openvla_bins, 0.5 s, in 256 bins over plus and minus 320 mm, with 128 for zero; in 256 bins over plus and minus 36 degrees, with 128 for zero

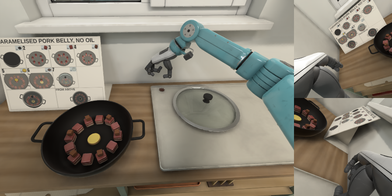R 52 -93 602, -1 75 66, -96 -19 20, 24, tips 17 20 106, 16 74 107, 6 44 74. L -413 119 125, 0 75 66, 43 60 -67, 96, tips 15 12 123, 21 -106 124, 4 -106 125. Base. Head -26 42. Camera 436, 0 -75 -66

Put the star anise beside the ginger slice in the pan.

140 132 148 127 137 137 65 128 128 128 128 128 128 128 128 128 128 128 128 128 128 128 255 128 128 128 128 128 128 128 128 128 128 128 128 128 128
